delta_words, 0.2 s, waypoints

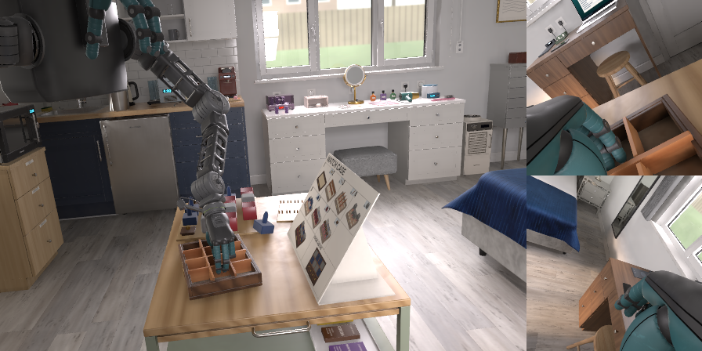R -192 -17 625, 0 100 0, 91 0 -41, 96, tips 15 -12 123, 21 106 124, 4 106 125, -13 107 122. L -154 545 1050, 0 100 -8, -38 7 92, 13, tips 15 -33 124, 23 -61 126, 7 -61 125, -10 -41 66. Base. Camera 590, -2 28 96, 100 7 0

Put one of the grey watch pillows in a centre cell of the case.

R tipaway 0t500500500 L up 24 away 1t500500500i500500499m500499500r500500501 B500500500
